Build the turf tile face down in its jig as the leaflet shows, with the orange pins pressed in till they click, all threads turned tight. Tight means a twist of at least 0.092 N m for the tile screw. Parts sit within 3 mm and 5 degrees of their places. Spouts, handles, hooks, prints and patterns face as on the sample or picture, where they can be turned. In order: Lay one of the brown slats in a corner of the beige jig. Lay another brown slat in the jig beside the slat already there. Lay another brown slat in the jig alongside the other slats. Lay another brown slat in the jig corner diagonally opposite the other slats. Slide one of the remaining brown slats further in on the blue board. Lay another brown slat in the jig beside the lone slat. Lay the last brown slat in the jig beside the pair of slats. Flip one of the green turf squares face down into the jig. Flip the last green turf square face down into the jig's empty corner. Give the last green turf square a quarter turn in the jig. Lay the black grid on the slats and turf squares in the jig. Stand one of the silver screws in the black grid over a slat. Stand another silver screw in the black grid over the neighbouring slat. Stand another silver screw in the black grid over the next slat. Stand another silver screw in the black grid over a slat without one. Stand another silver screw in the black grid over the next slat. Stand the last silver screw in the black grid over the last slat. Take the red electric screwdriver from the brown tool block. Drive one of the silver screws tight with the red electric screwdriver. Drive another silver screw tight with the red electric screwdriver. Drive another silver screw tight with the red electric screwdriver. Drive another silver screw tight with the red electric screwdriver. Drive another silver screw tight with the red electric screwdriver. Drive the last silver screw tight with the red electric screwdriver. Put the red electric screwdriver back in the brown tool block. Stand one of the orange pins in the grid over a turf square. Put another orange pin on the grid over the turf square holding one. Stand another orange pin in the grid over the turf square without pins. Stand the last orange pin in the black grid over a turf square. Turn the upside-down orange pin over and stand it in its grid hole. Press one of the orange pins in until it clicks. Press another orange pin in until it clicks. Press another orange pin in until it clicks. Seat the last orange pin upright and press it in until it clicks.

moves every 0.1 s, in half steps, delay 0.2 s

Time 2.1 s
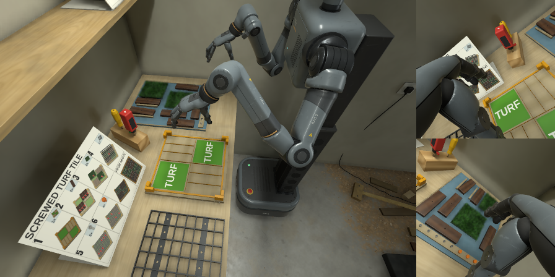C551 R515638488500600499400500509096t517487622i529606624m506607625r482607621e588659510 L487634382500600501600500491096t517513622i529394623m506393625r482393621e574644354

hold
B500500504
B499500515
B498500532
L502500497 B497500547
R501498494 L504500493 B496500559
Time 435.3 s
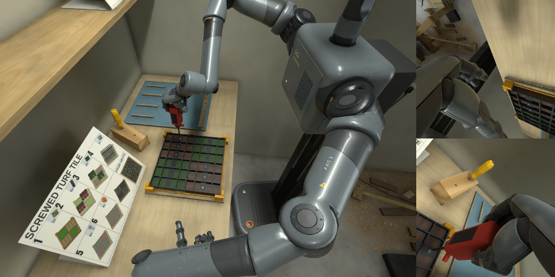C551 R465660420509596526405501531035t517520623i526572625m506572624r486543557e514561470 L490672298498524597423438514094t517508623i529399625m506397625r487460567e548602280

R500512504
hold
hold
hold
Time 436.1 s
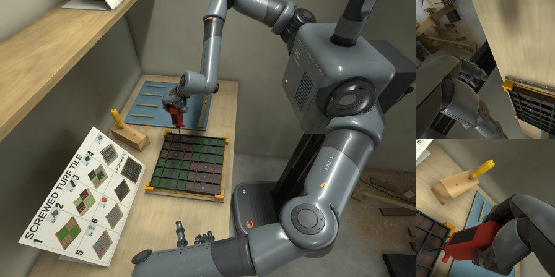C551 R466660420510596526405501531035t516521623i526572625m506572624r486543557e514562470 L490672298498524597423438514094t517508623i529399625m506397625r487460567e548602280

hold
hold
hold
hold
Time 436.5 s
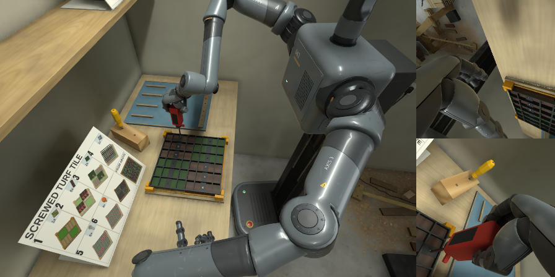C551 R466660419510596526405501531035t516521623i526572625m506572624r486543557e514562470 L490672298498524597423438514094t517508623i529399625m506397625r487460567e548602280

hold
hold
hold
hold
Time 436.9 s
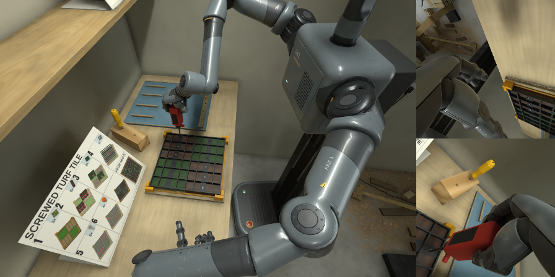C551 R466660419510596526405501531035t516521623i526572625m506572624r486543557e514562470 L490672298498524597423438514094t517508623i529399625m506397625r487460567e548602280

hold
hold
hold
hold
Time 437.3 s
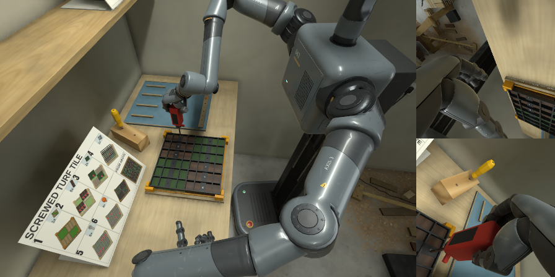C551 R466660419510596526405501531035t516521623i526572625m506572624r486543557e514562470 L490672298498524597423438514094t517508623i529399625m506397625r487460567e548602280

R501510505
R502504504
R501496503
R498488503
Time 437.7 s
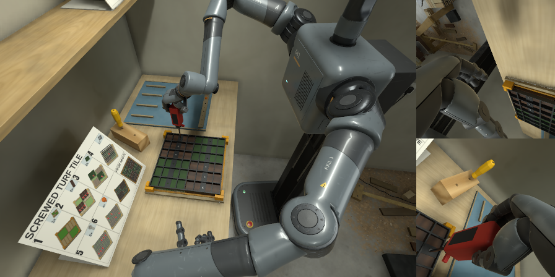C551 R466660419510596526405501531035t516521623i526572625m506572624r486543557e514562470 L490672298498524597423438514094t517508623i529399625m506397625r487460567e548602280

R497484505
R497484505e504486498
Re502490497
hold
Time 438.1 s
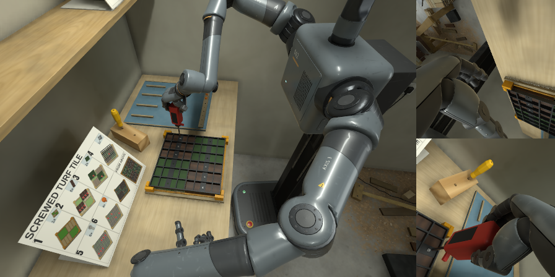C551 R465659420510596526405502531035t518520623i526572625m506572624r486543557e515561471 L489673298498524597423438514094t517508623i529399625m506397625r487460567e548602280

hold
hold
R502502497
R505504491498500499500
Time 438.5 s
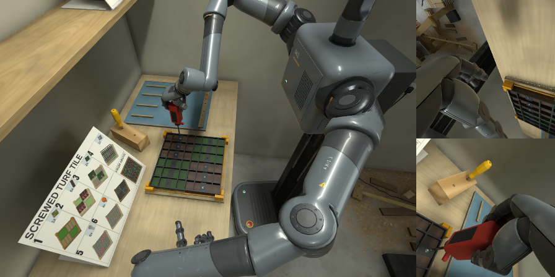C551 R465658421510596526405502531035t518520623i526572625m506572624r486543557e515559471 L490672298498524597423438514094t517508623i529399625m506397625r487460567e548602280

R506504494
R502504497
R500506500
R501508503
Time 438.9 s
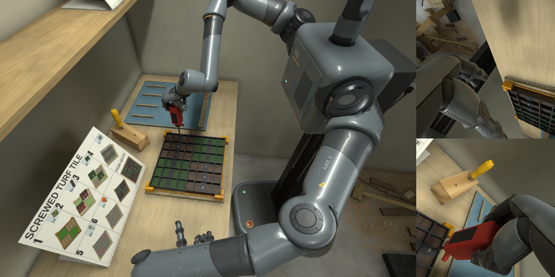C551 R466659420511596526405502531035t518520623i526572625m506572624r486543557e515560470 L490672298498524597423438514094t517508623i529399625m506397625r487460567e548602280

R501508503
R502508501
R502508501
R502512501
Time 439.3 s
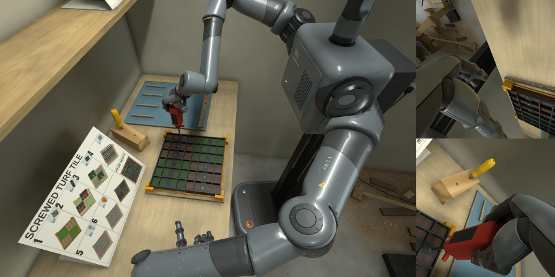C551 R466661420511596526405502531035t518520623i526572625m506572624r486543557e514561470 L489673298498524597423438514094t517508623i529399625m506397625r487460567e548602280

hold
hold
hold
hold
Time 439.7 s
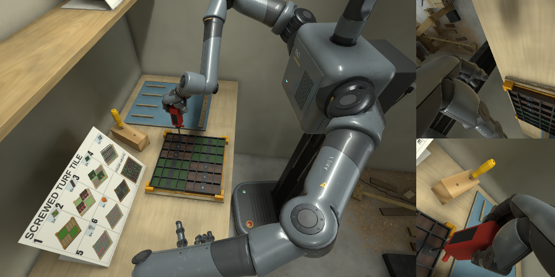C551 R466661420510596526405502531035t517520623i526572625m506572624r486543557e514562470 L490672298498524597423438514094t517508623i529399625m506397625r487460567e548602280

hold
hold
hold
Ri499476493m500474489
